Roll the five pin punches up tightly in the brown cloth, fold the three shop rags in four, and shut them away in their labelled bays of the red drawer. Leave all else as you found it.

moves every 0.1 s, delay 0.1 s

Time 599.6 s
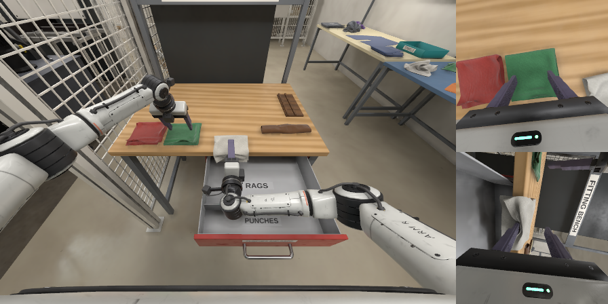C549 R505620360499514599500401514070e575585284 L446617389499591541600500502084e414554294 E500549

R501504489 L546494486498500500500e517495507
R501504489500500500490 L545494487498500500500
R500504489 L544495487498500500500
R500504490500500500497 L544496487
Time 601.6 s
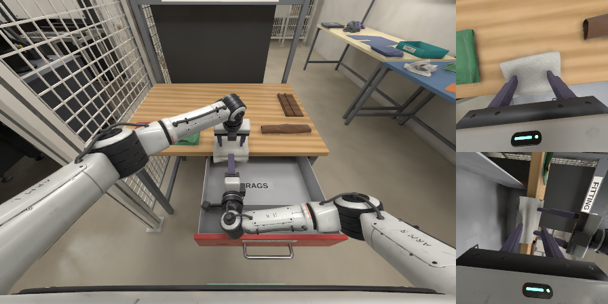C549 R505626348498517598500402517050e577589280 L505626371499593536600500502081e448558298 E500549

L500503505501500500500
L500501509
L500501511501500500500
L500501511
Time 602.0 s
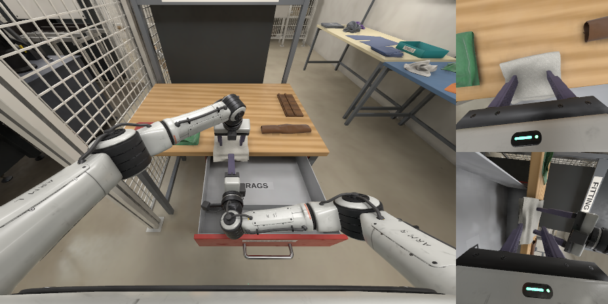C549 R505626348498517598500402517050e577589280 L505626374499593536600500502080e450558298 E500549

L499501511502500500500
L500501512
L500501512
R500500500 L500501511501500500500
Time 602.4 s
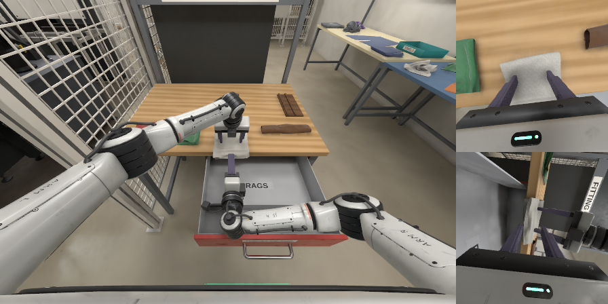C549 R505626348499517598500402517050e577589280 L505626378499593538600500502080e453557298 E500549

L500501507
hold
L500501501
hold
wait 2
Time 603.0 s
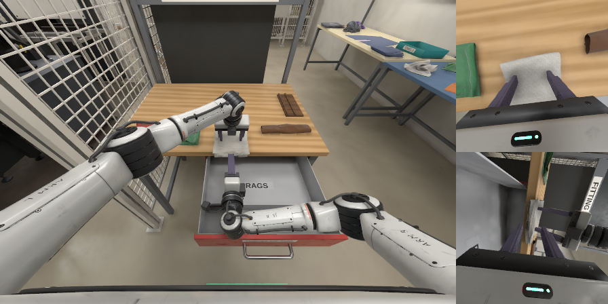C549 R505626348498517598500402517050e577589280 L505626381499592539600500502080e457556298 E500549

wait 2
R500502507
R500504515500500500496
R500504518e496495506
R500503516
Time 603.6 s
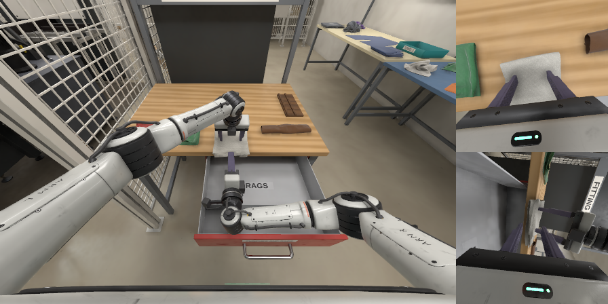C549 R505627352499517599500401517050e576589281 L505626381499592539600500502080e456556298 E500549

R500502514
R500501512501500500500
R499500511
R499499510501500500500
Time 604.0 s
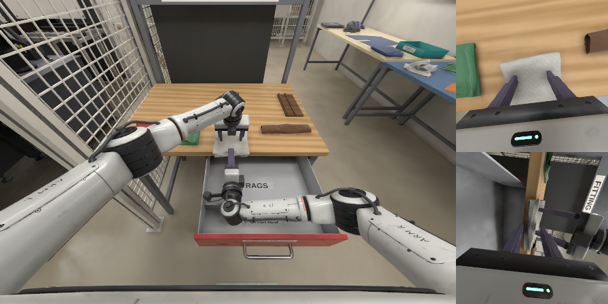C549 R505627358499516599500401516046e574588283 L504626381499592539600500502080e456556298 E500549

R500497506501500500500
R500495502502500500500
R501494500502500500500
R500495500502500500500
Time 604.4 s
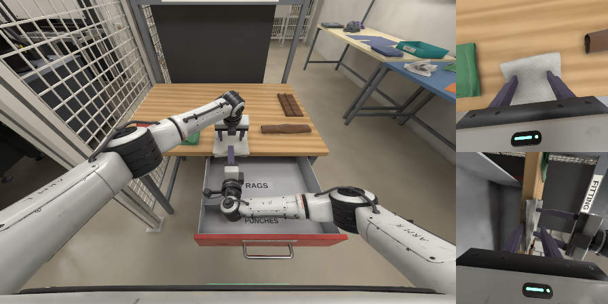C549 R504626361499514599500401514046e574587283 L504626381499592539600500502080e456556298 E500549

R500494500502500500500
R500495499502500500500
R501497500502500500500 L500501497
L500501494499500500500
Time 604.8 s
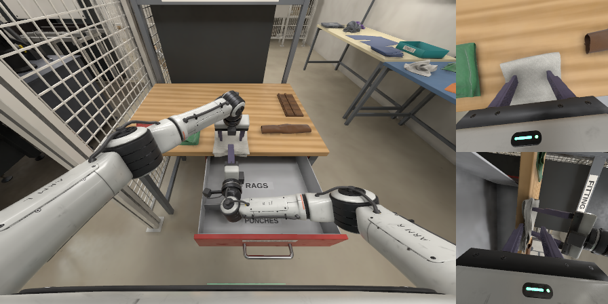C549 R505623360499511599500401511046e574587283 L505626381499592539600500502080e456556298 E500549

L500501492498500500500
L500501492
L500501492498500500500
L500501492498500500500
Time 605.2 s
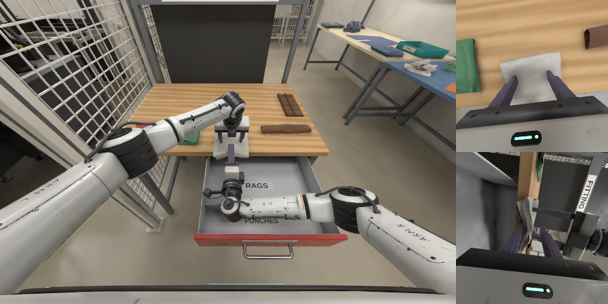C549 R505623360499510599500401510046e574587283 L504626377499593537600500502080e454557298 E500549

L500501492498500500500
L499501493498500500500
L500501496
hold
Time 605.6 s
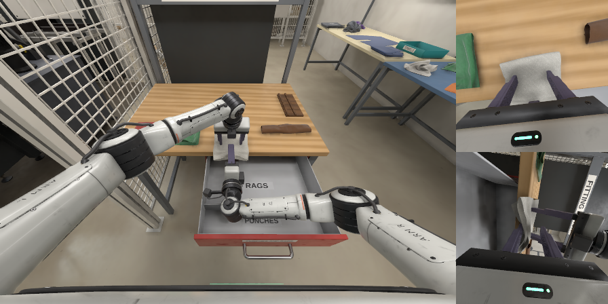C549 R505623360499510599500401510046e574587283 L504626374499594535600500502080e452558298 E500549

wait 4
R500501500500500500493
R500503500500500500487
R500504499
R500504499500500500480
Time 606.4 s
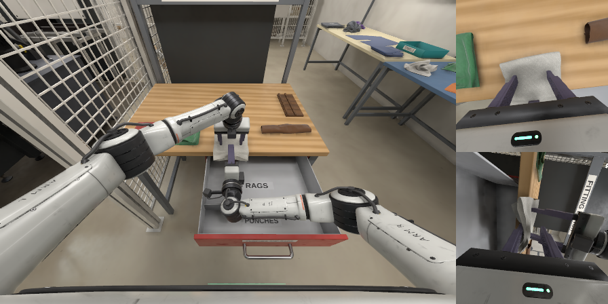C549 R505624360499510599500401510046e574587283 L504626374499594535600500502080e452558298 E500549

R500504500
R500504500500500500473
R500504500
R500503500500500500466
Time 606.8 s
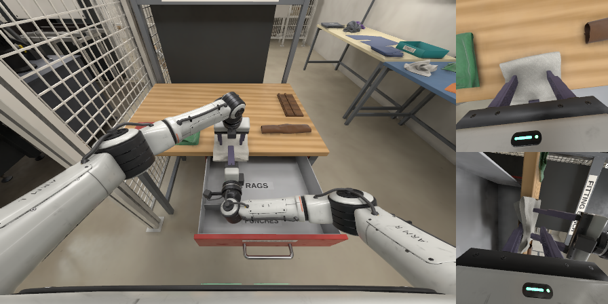C549 R505625360499510599500401510046e573588282 L504626374499594535600500502080e452558298 E500549

R500503500
R500504499499500500494
R500504499499500500494
R500504500500500500500
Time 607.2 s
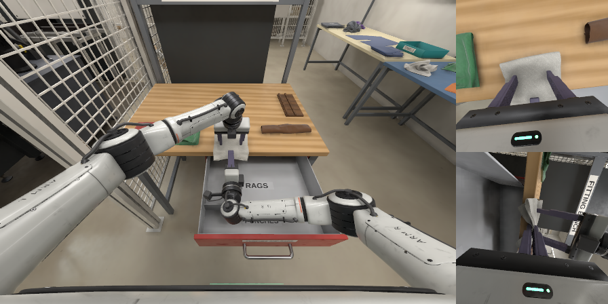C549 R505627360499511599500401511005e573589282 L504626374499594535600500502080e452558298 E500549

L500501500
hold
hold
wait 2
L500489500
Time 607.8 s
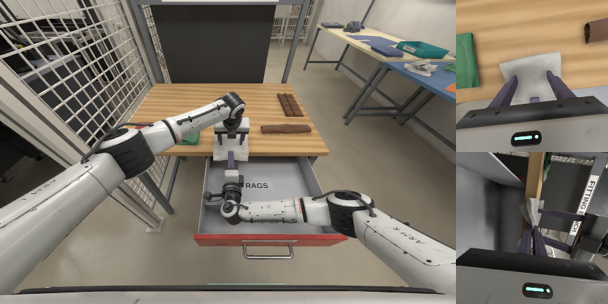C549 R505628360499510599500401510005e573589282 L504626374499594535600500502080e452558298 E500549

R500500499 L497478501
R500497496497500500500 L481478505e481488505
R500493494495500500500 L464486509501500500500
R500490494494500500500 L456489511
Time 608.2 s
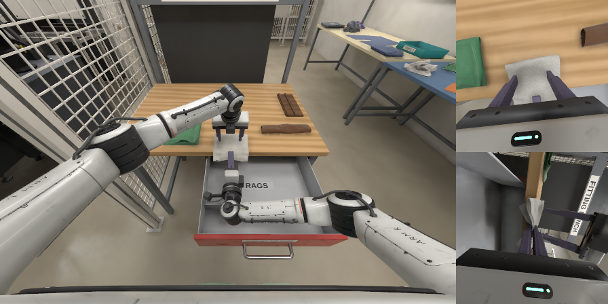C549 R504628359499512599500401512005e573589282 L501620375499594535600500502080e447555299 E500549

R500490493494500500500e508492506 L456489510501500500500
R500490492494500500500 L456489510
R500491492493500500500 L456491511501500500500
R501487490490500500500 L456497512502500500500
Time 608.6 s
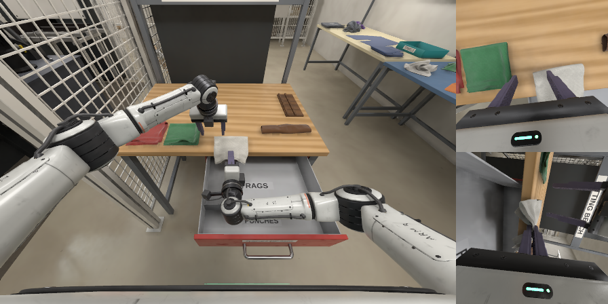C549 R505623356498522598500402522005e577586284 L482615379499593536600500502080e431554299 E500549

R501483486487500500500 L456503512502500500503e474499495
R501481484485501500500 L456505513
R501481483484501500500 L456505513502500500504
R502482483484500500500 L455507513
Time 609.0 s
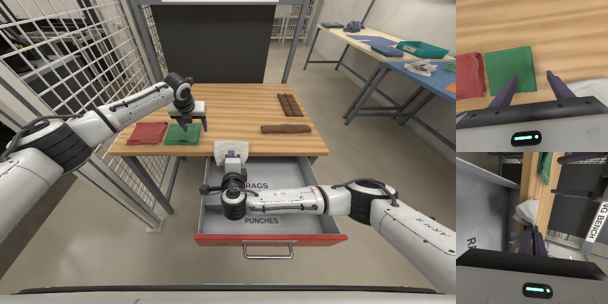C549 R505616350499540592500408540005e581582286 L462615384500592539600500501080e420553296 E500549

R501483484485500500500 L458505512
R500489490491500500500 L475503507501500500500
hold
L500500501
